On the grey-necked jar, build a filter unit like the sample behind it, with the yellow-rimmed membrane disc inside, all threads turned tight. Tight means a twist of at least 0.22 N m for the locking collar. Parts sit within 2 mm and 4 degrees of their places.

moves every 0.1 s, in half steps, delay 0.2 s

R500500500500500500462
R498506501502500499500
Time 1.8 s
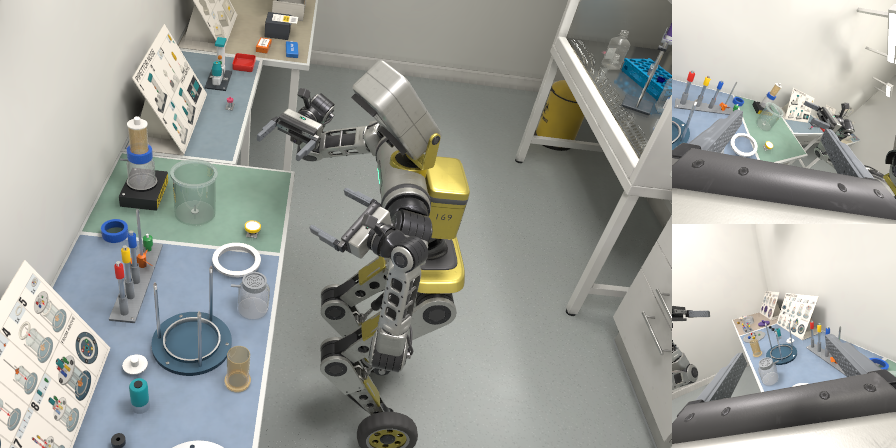C540 R492733600451512413413492548110e516786689 L524724530424507565558463572110e567792489

R498516504505500496500
R494534509511502492500
R490556517518502487500
R487574522523502483500
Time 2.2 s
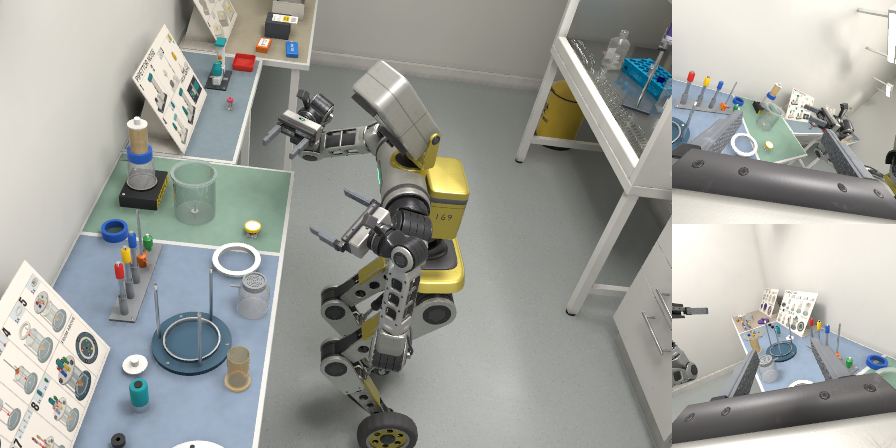C540 R491735600451514414413492548072e516786689 L524724530424507565558463572110e567792489

R486584525526504481500
R486588525527504480500
R486590528529504479500
R486590528529504479500
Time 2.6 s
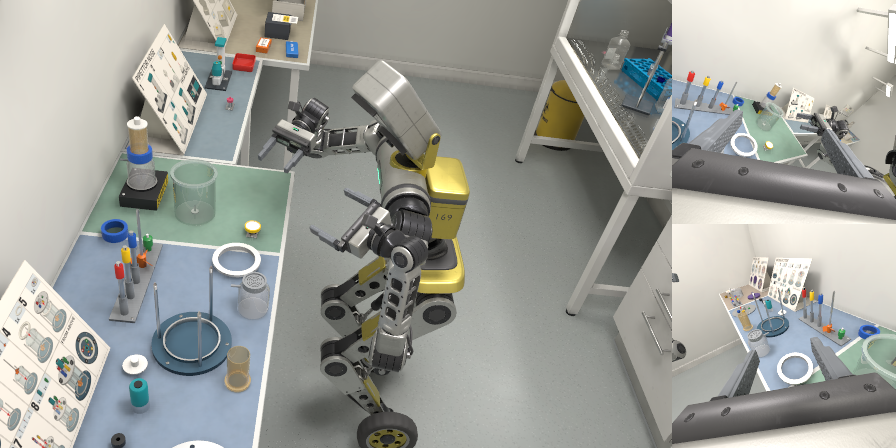C540 R488752605452536420413495549072e520787695 L524724530424507565558463572110e567792489

R486588528527504480500
R486588528526504478500
R487590529527504480500
R489584525526502481500
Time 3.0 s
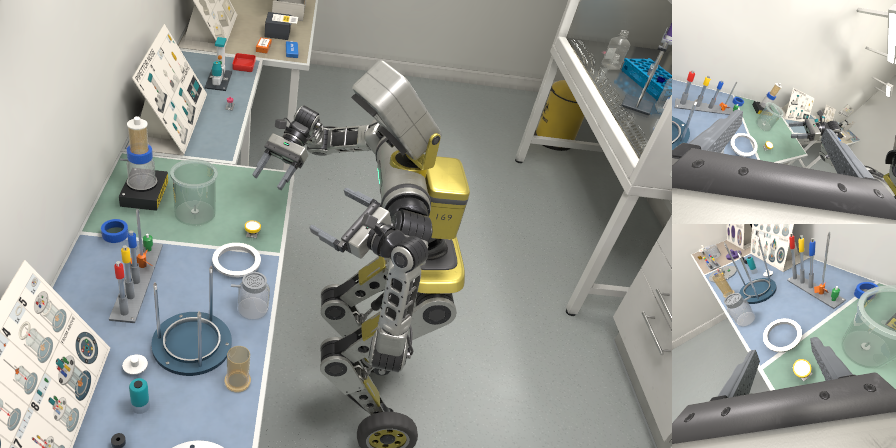C540 R485772611458559431414498551072e524788700 L524724530424507565558463572110e567792489

R490572520524502482500
R491552509516502488500
R492532499506502495500
R495518496
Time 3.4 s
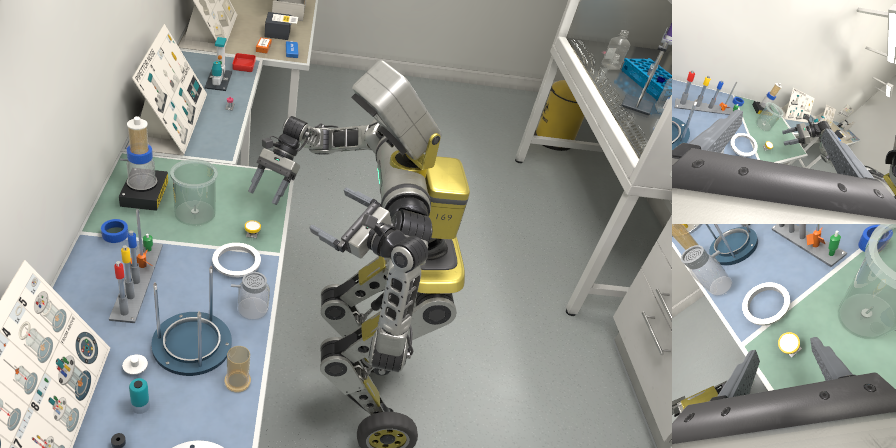C540 R483787616465574443414500552072e525788702 L524724530424507565558463572110e567792489

R498508497
hold
R500500500
hold
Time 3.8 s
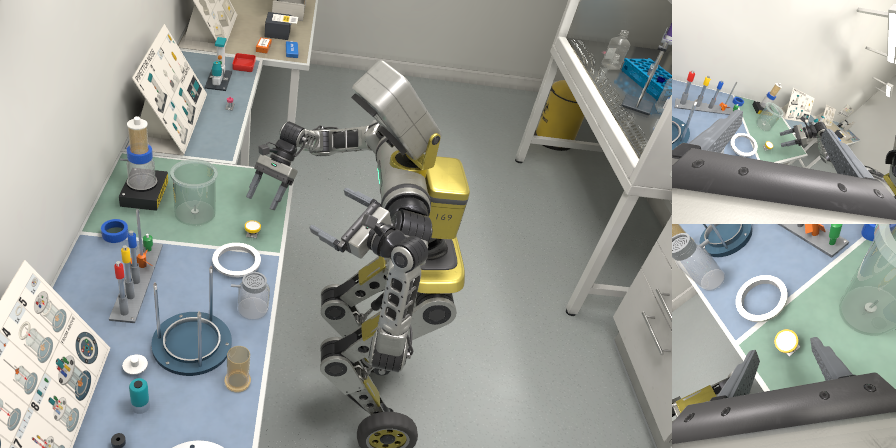C540 R482792616466577445415500553072e525789701 L524724530424507565558463572110e567792489

hold
R496508495
R493518490
R489534481
R484548475
R484550475
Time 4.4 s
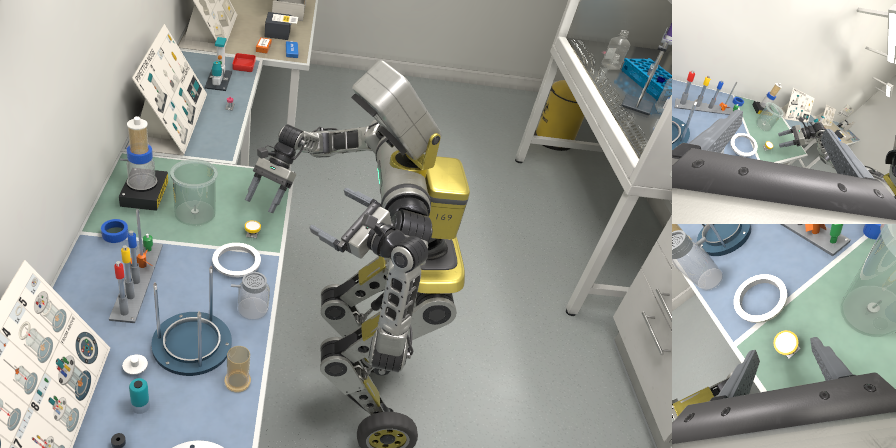C540 R481794615466577445415500553072e526790700 L524724530424507565558463572110e567792489

R486542478
R490532483
R492522489
R495510494
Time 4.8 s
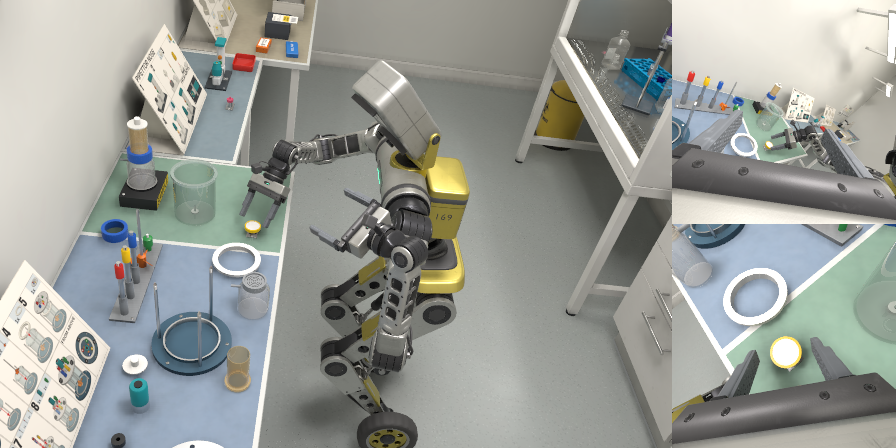C540 R477805609466577445415500552072e526794697 L524724530424507565558463572110e567792489

hold
hold
R500500500500500500471
hold
hold
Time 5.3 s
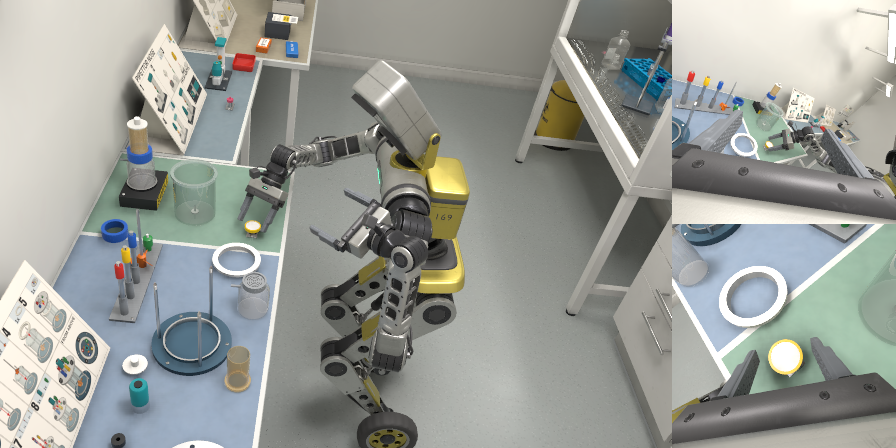C540 R477807608466577445415500552072e526796695 L524724530424507565558463572110e567792489

hold
hold
R500500500500500500496
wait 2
R500490500
R500476500
R500456500
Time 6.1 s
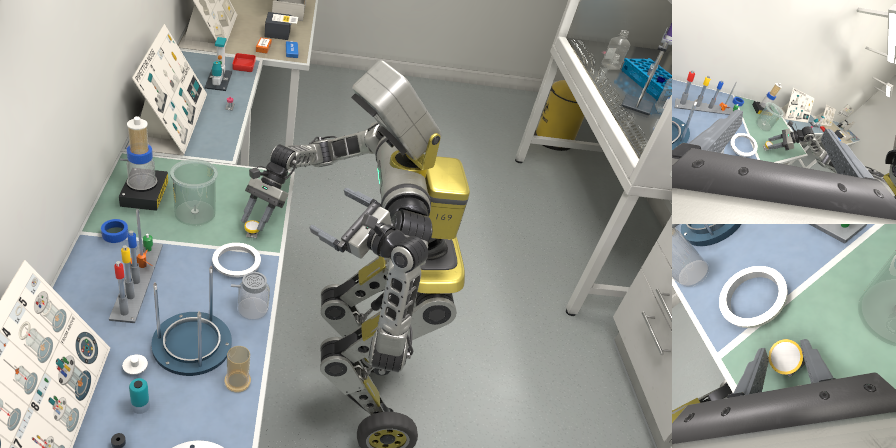C540 R477807608466577445415500552046e526796695 L524724530424507565558463572110e567792489

R500444500e479482488
R500452500
R500470500
R500486500
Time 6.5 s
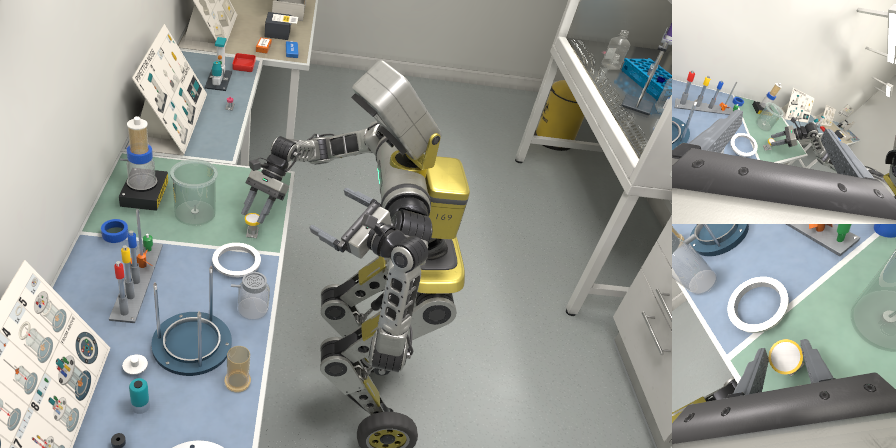C540 R476799608466577445415500553046e523793694 L524724530424507565558463572110e567792489

R500496500
hold
hold
R500498500 L500498500
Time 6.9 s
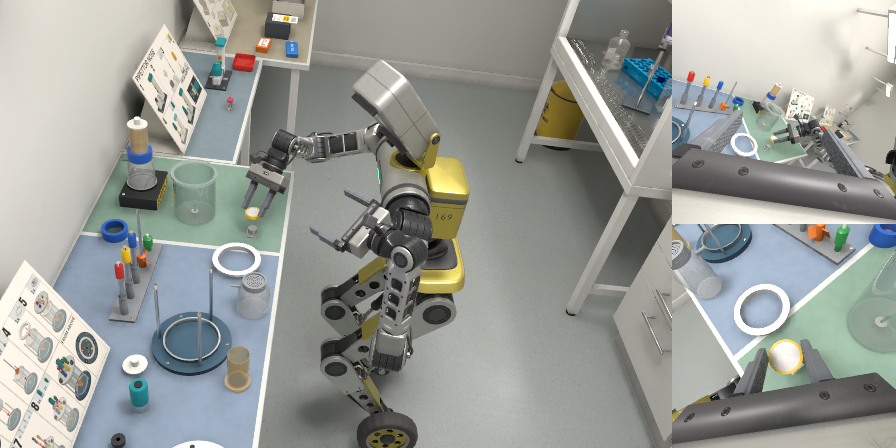C540 R477795608466577445415500552046e521791693 L524724530424507565558463572110e567792489

R500490500e500490500 L500488500e500488500
R500476500e500476500 L500476500e500476500
R500466500e500464500 L500466500e500466500
R500458500e497458500 L500458500e500458497
R500448500e494454499 L500448500e500448493
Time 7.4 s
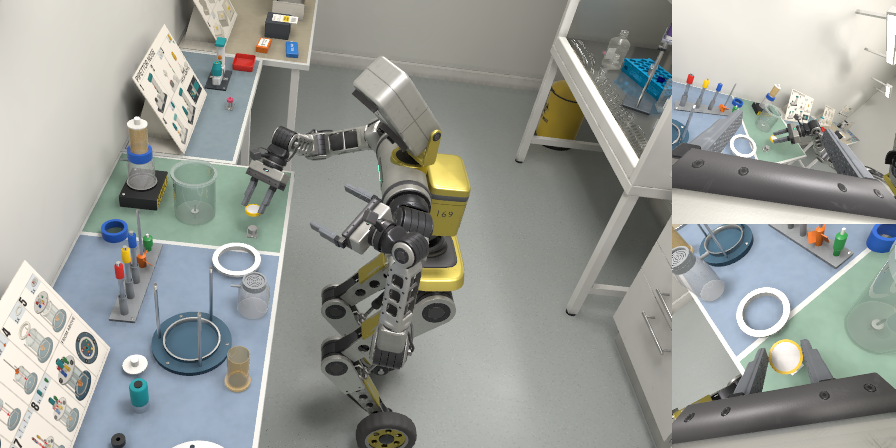C540 R477791608466576445415500552046e521788693 L524720530424507565559463572110e567789489

R500452500e496456498 L500452500e499452496
R500460500e500460500 L500460500e500460500
R500462500e500462500 L500462500e501462502
R500460500e500460500 L500460500e500460500
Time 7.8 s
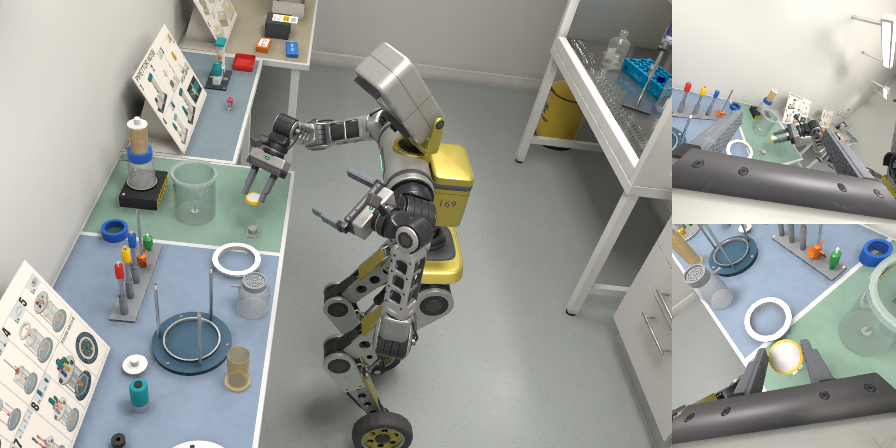C540 R477780608466577445415500552046e520779693 L524710530424507565559463572110e567779488

R500460500e500460500 L500462500e500462503
R500460500e500460500 L500462500e500462503
R500460500e500460500 L500460500e500460500
R500460500e500460500 L500458500e502458499
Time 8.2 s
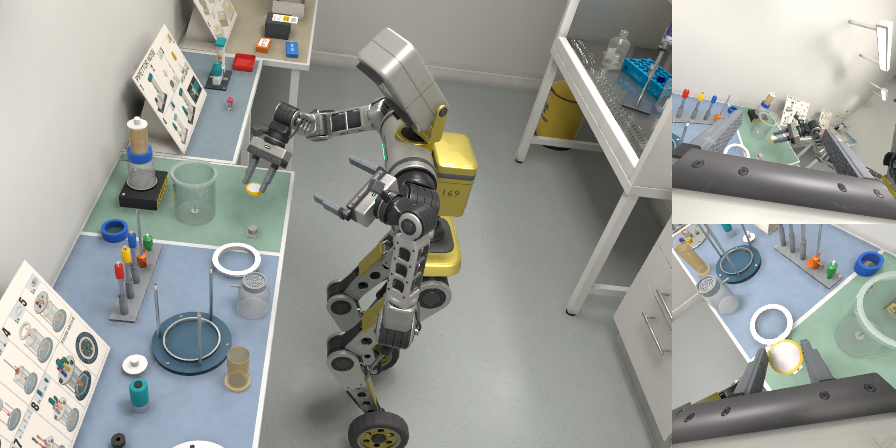C540 R477772608466577445415500552046e521770693 L524701530424507565559463572110e567770488

R500460500e500460500 L500458500e500460500
R500460500e500460500 L500462500e500462503
R500460500e500460500 L500462500e500462503
R500460500e500458500 L500458500e500458500
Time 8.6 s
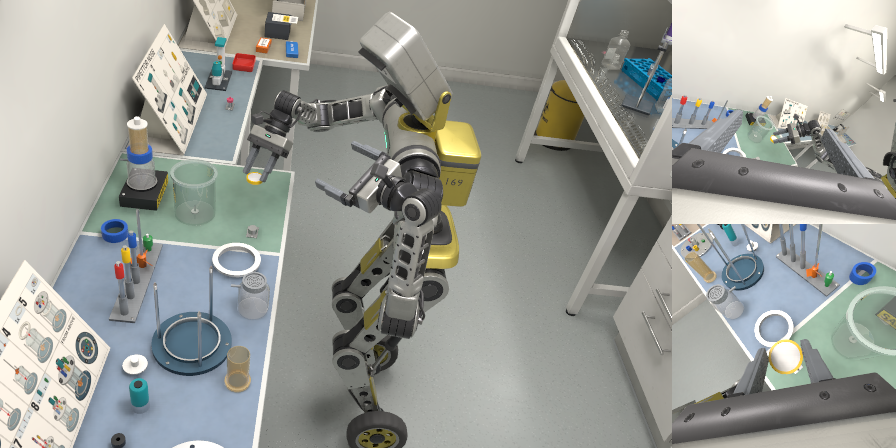C540 R477763608466577445415500552046e521761693 L524692530424507565559463572110e567761488

R500458500e500458500 L500458500e500458500
R500460500e500460500 L500460500e501462502
R500468500e504464502 L500468500e499468506
R500480500e506472501 L500480500e499480508
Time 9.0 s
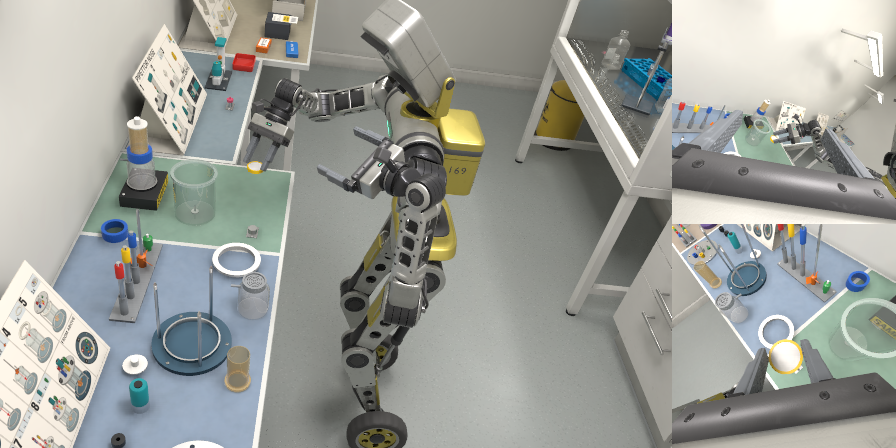C540 R477754608466577445415500552046e521752693 L524683530424507565558463572110e567752488

L500492500
R500498500 L500498500
hold
hold
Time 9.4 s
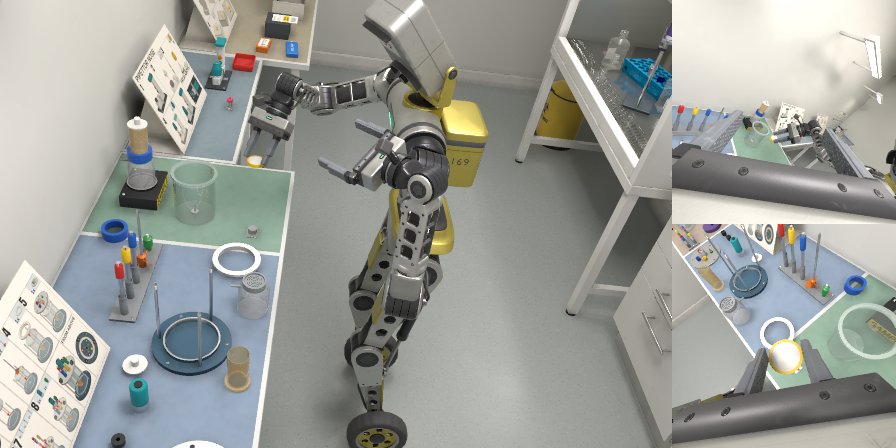C540 R477750608466577445415500552046e521746693 L524680530424507565558463572110e567748489

hold
hold
B500500504
B500500512
B500500521
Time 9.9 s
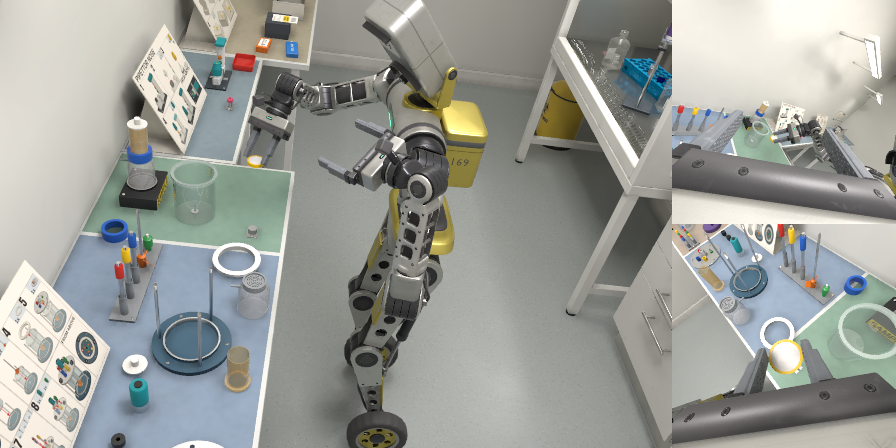C540 R477750608466577445415500552046e521746693 L524679530424507565558463572110e567748489

B500500530
L502500499 B500500539
R500500497 B500500547
B500500554
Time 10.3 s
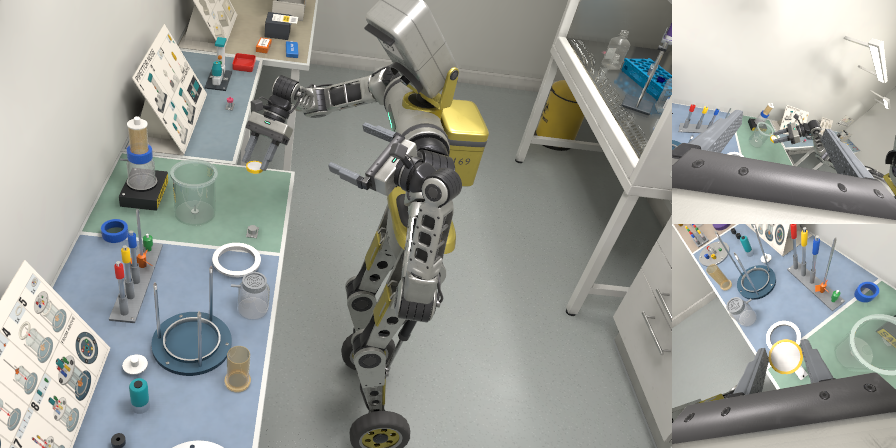C540 R477750599470577443411500546046e516746689 L530679525420507559553463576110e574748488

B500500560
L502498499 B500500566
B500500571
B500500575
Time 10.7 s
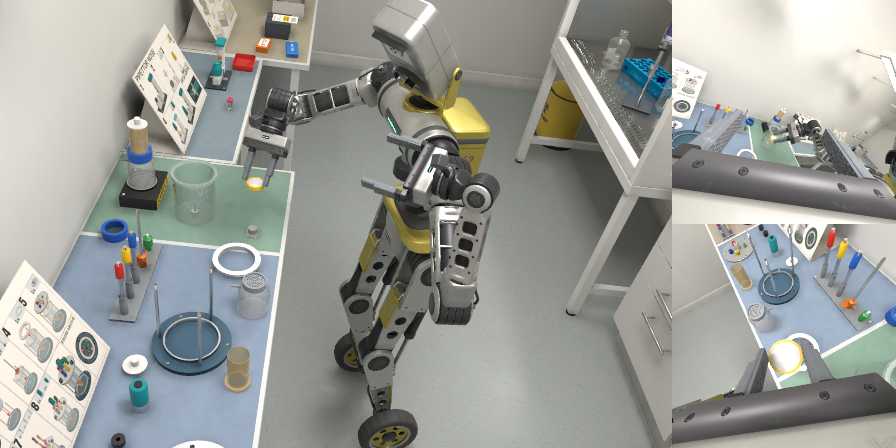C540 R480750580481577439405500530046e504746676 L545679516411507545539463584110e593748487

B500500578
B500500580
B500500581
B500500581
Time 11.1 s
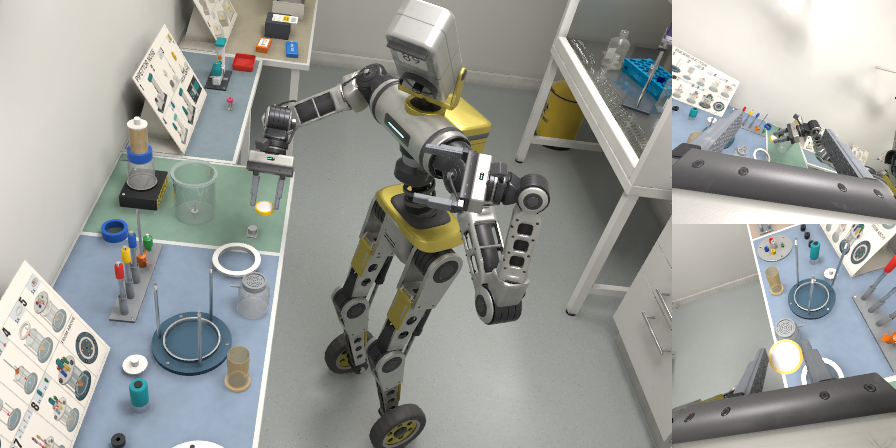C540 R489750555495577436400500507046e490746655 L567679508403507523519463591110e620747491

B500500579
B500500577
B500500574
B500500570
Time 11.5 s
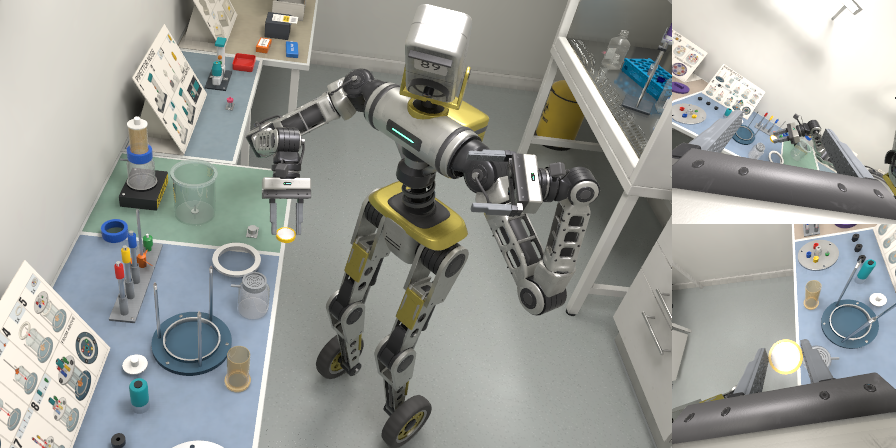C540 R504750532511577437401500483046e482746629 L592679506400507498496463593110e648747502

B500500564
B500500558
B500500551
B500500544
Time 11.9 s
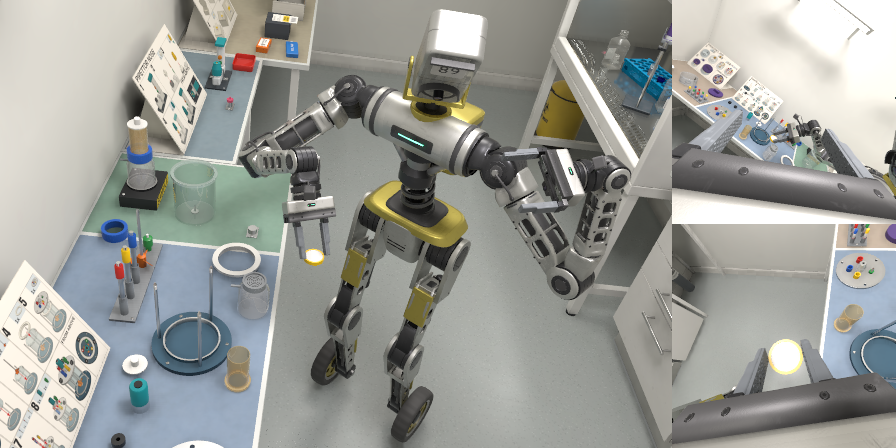C540 R522750516524577440407500463046e479746605 L613679508403507478477463590110e669747517

L497500500 B500500536
R498500501 B500500527
B500500518
B500500509
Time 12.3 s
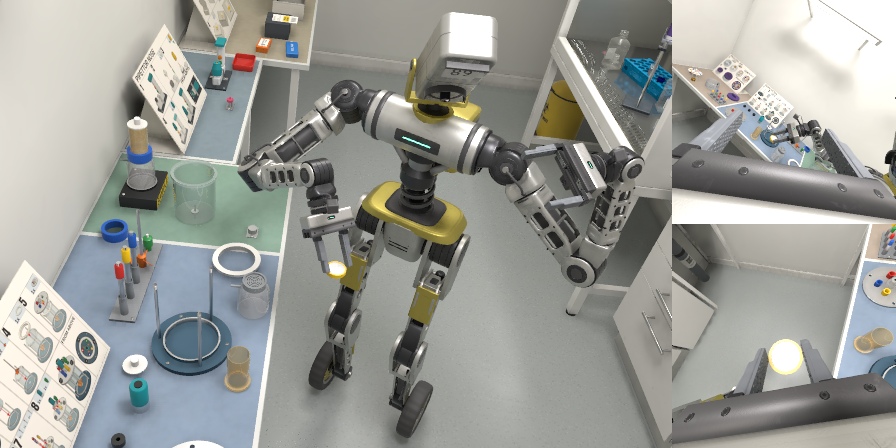C540 R533750508531577444413500451046e481746590 L625679512406507466466463586110e680747529

R498500501 B504500503
B514500500
B528500499
L495502494 B542500499
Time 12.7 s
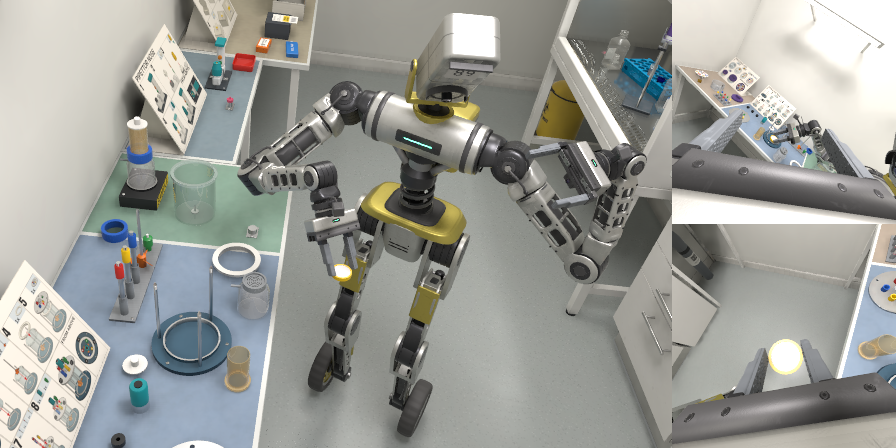C540 R535750507533576444414500449046e481746586 L627679512407507463464463585110e683747532

B552500499
B558500499
B560500499
B560500499
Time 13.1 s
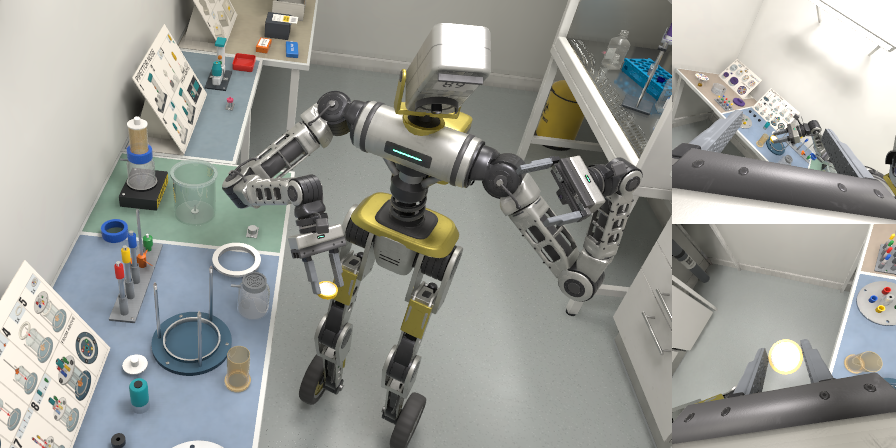C540 R526750489532577444414500450046e473746572 L617679495407507464464463585110e675747517

B556500499
B548500499
R501498502 B536500500
B523500500
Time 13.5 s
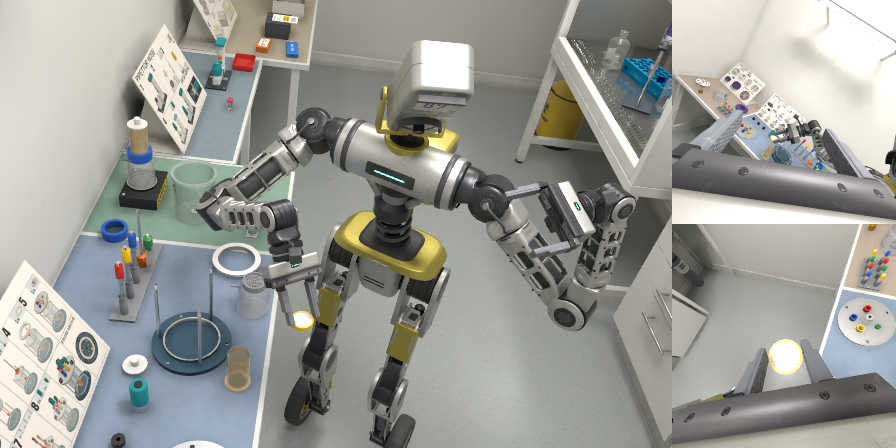C540 R514750467532577445414500450046e461746549 L605679472407507464464463586110e663747493

B510500500
B501500495
B498500486
B499500474
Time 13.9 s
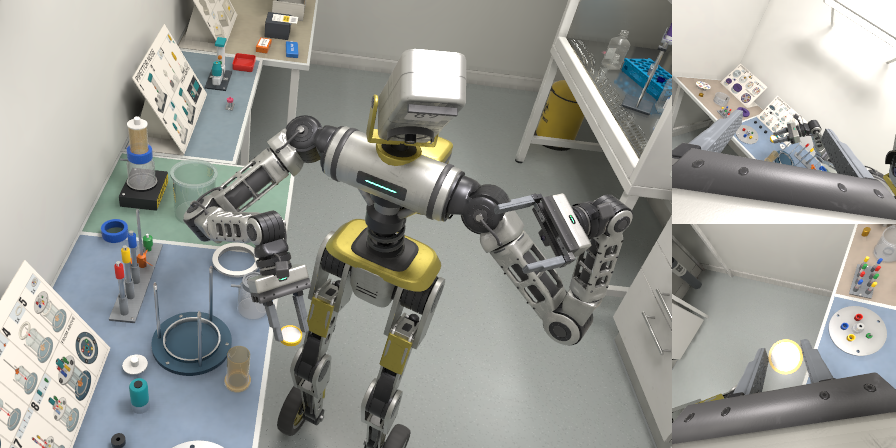C540 R510750459532577445414500450046e456746539 L601679464407507464464463586110e657747483

R497502500 B501500464
B501500454
R498500501 L497500500 B501500445
B500500438
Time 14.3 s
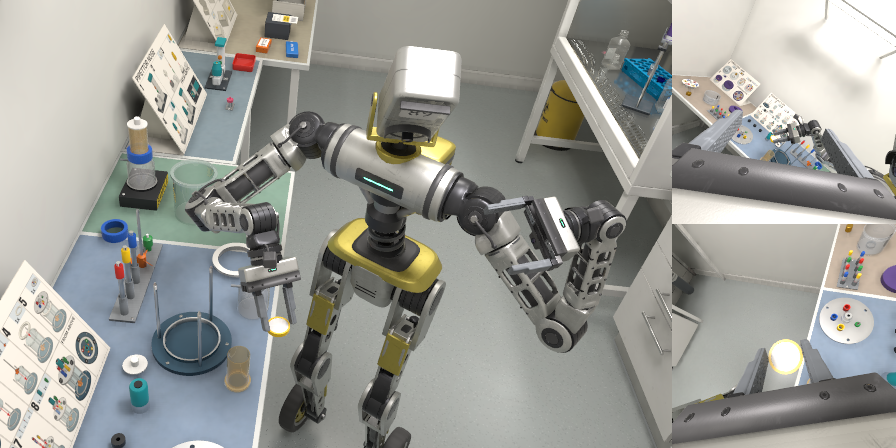C540 R503750464528577442410500456046e455746547 L595679462405507471470463588110e652747477

B500500432
B500500427
B500500423
R498500501 B500500422
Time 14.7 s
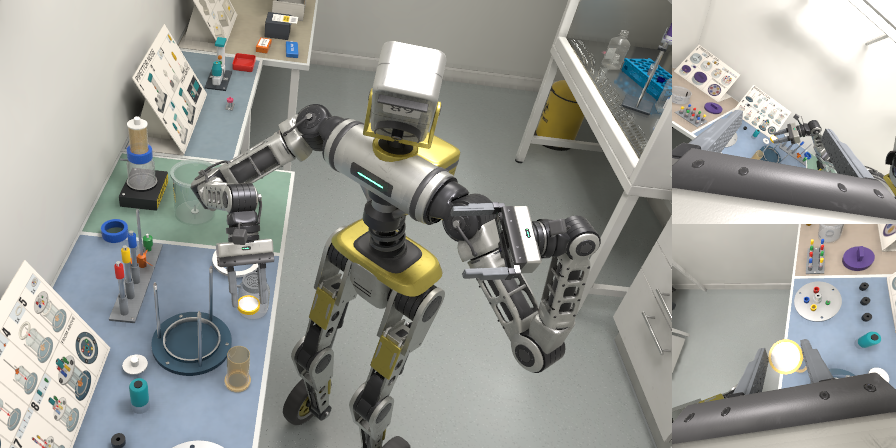C540 R484750479515577437403500476046e455746568 L573679458401507492490463592110e635747462

B500500422
B500500423
B500500426
B500500431
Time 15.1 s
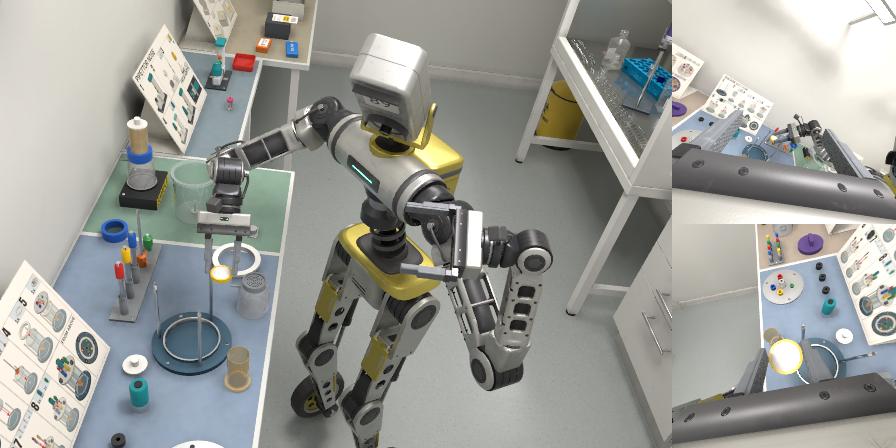C540 R467750500500576436400500500046e460746593 L549679459401507516512463592110e611747448

B500500437
R502500499 B500500444
B500500453
L502500499 B500500463
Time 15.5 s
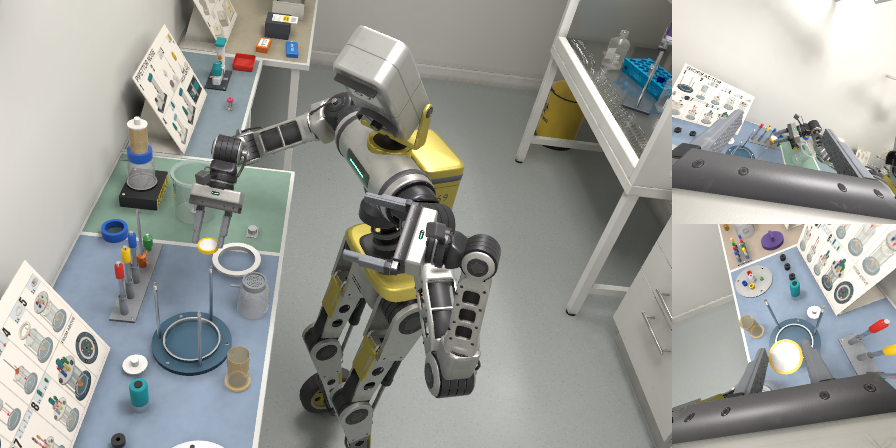C540 R458750522487576437402500520046e470746615 L529679464407507535530463588110e586747441

R500500497 B500500473
B500500483
L502500499
hold
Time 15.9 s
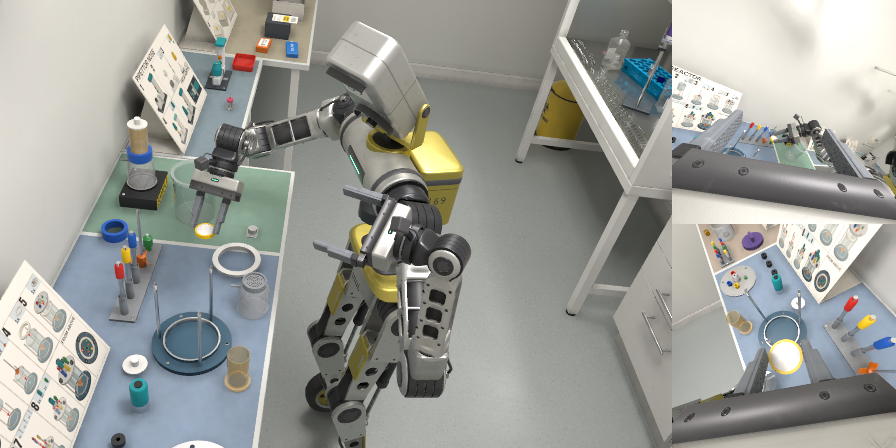C540 R455750533480576439405500530046e477746626 L519679468411507545539463584110e572747439

L502500499
hold
hold
R507506502500496500500 L496512501499500498470
R518514504500492500500 L491528501495502496500
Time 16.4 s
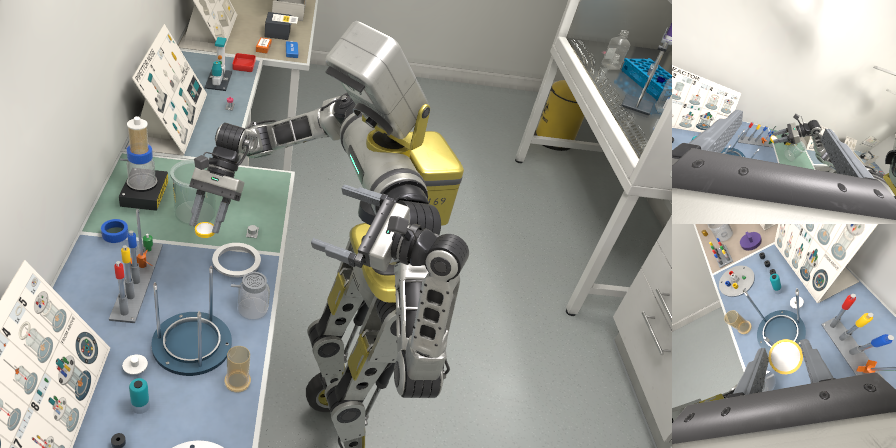C540 R454750533480577439405500531046e478746626 L519679468411507545540463584110e571747439

R534528510500486500500 L485554503490504493500
R548542515500478500500 L478576504485506489500
R561552520500472500500 L471592501481508487500
R571558523500468500500 L468602496478508484500
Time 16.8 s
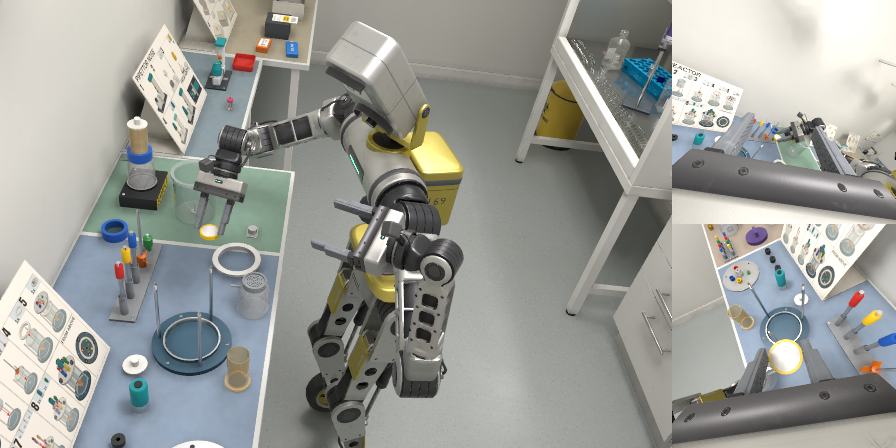C540 R457752534483577438404500527046e480748629 L518684468412510546540464584080e570751442

R574562523500468500500 L466606495478508484500
R571560523500468500500 L466604495478506484500e543532538
R561554520500472500500 L469604498478506484500e550524535
R548546515499478498500 L471606501479506485500e537520537
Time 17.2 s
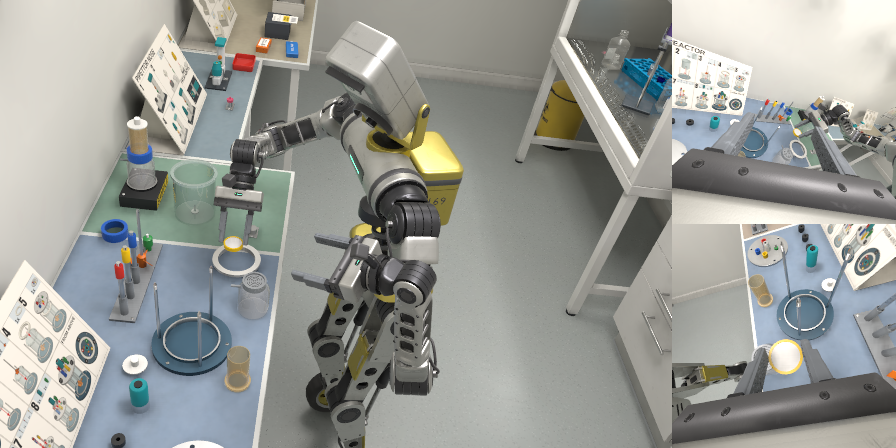C540 R473766539498577436400499503046e488753639 L511707468417528549542473587080e571762451

R529534509500486497500 L469606505479506485500e524524537
R512524506 L470604510479508485500e520520535
R504518502 L473604514478508484500
R500516500 L477604517478506484500
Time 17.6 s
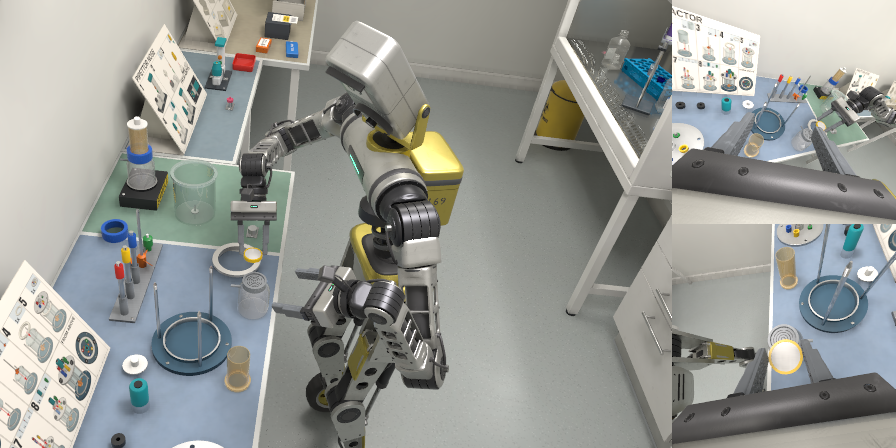C540 R483776542509576436401500486046e494755645 L504730468424544547544482588080e580767460

R500512500 L477604512479506485500
R500506500 L473604507479506485500
L471604504480506483500
R499502498 L472602503480508483500e498504504
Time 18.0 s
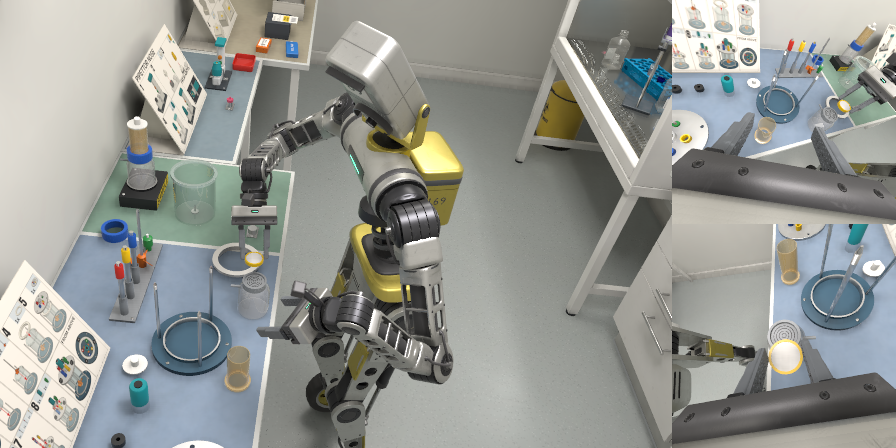C540 R484779543510577436401501486046e495756645 L498754471433560543547491588080e584770466

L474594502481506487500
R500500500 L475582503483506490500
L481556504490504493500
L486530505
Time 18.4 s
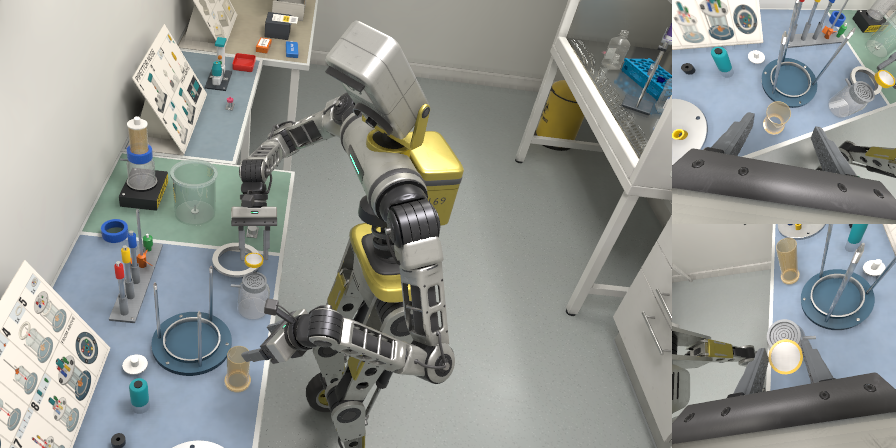C540 R484780542510577436401501486046e496756645 L492776472443573536552498586080e584771467

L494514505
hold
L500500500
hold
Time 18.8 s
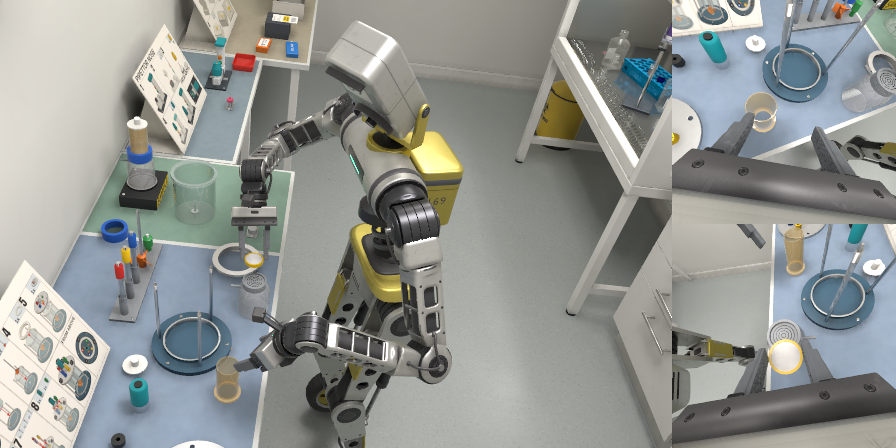C540 R484779543510577436401501486046e496756645 L488784473446577534553500585080e583771468

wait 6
L495496494
L491492484
L483490470
L477490458500498500500
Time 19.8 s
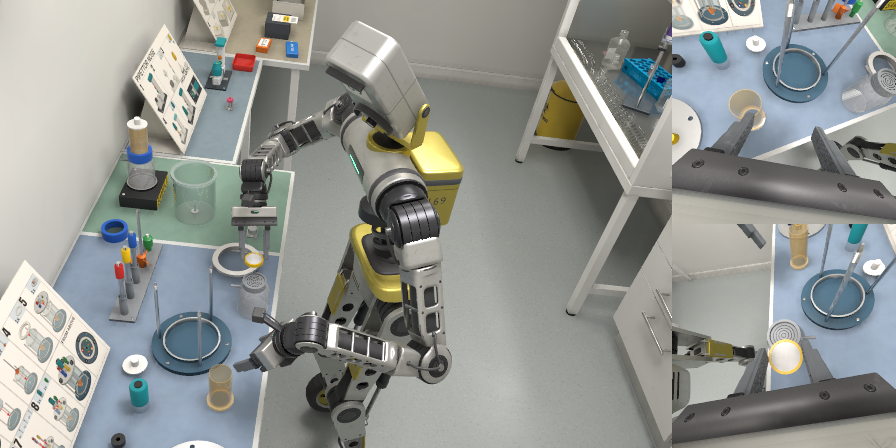C540 R484779543510577436401501486046e496756645 L488784473446577534553500585080e583771467

L472496451
L474506454e472498486
L481510467
L489508481
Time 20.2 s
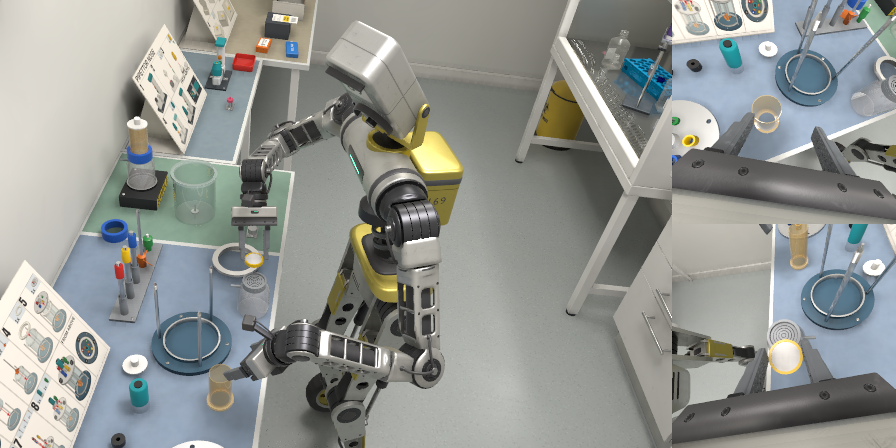C540 R484779543510577436401500486046e496756645 L483783464445577534552500585080e577769462

L494504492
L498502497
hold
hold
